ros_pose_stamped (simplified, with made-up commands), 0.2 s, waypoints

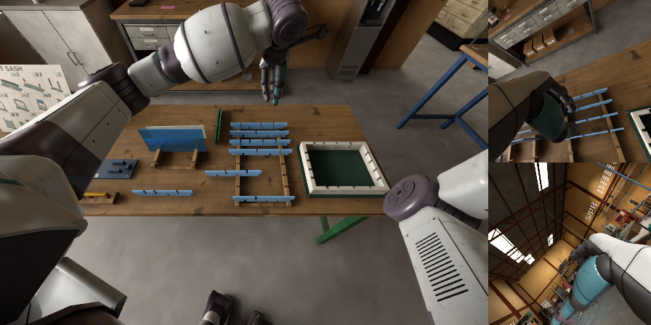R 513 -531 1574, 75 -64 15, -65 -69 30, 119, tips 21 -14 152, 30 130 154, 6 130 155. L 724 161 1041, -21 -17 -96, -75 -60 27, 23, tips 22 -36 153, 34 -79 155, 9 -80 154. Base. Head 24 55. Camera 184 29 1427, 52 23 -82, 41 -91 0
right_pose: {position: {x: 0.5131, y: -0.5307, z: 1.5738}, orientation: {x: 0.638, y: -0.128, z: 0.663, w: 0.370}}
right_gripper: {position: 0.1190}
right_thumb: {thumb_x: 0.0213, thumb_y: -0.0136, thumb_z: 0.1519}
right_index: {index_x: 0.0299, index_y: 0.1296, index_z: 0.1536}
right_middle: {middle_x: 0.0057, middle_y: 0.1303, middle_z: 0.1545}
left_pose: {position: {x: 0.7243, y: 0.1605, z: 1.0411}, orientation: {x: 0.892, y: -0.430, z: -0.056, w: 0.123}}
left_gripper: {position: 0.0228}
left_thumb: {thumb_x: 0.0218, thumb_y: -0.0362, thumb_z: 0.1534}
left_index: {index_x: 0.0336, index_y: -0.0792, index_z: 0.1548}
left_middle: {middle_x: 0.0087, middle_y: -0.0796, middle_z: 0.1544}
base: {forward: 0.0000, left: 0.0000, turn_left: 0.000}
head: {pan: 0.419, tilt: 0.960}

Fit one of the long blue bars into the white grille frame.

right_pose: {position: {x: 0.5129, y: -0.5307, z: 1.5742}, orientation: {x: 0.638, y: -0.128, z: 0.663, w: 0.370}}
left_pose: {position: {x: 0.7243, y: 0.1682, z: 1.0011}, orientation: {x: 0.875, y: -0.465, z: -0.111, w: 0.072}}
left_gripper: {position: 0.0227}
left_thumb: {thumb_x: 0.0217, thumb_y: -0.0362, thumb_z: 0.1534}
left_index: {index_x: 0.0338, index_y: -0.0790, index_z: 0.1550}
left_middle: {middle_x: 0.0086, middle_y: -0.0795, middle_z: 0.1544}
base: {forward: -0.0002, left: -0.0002, turn_left: 0.000}
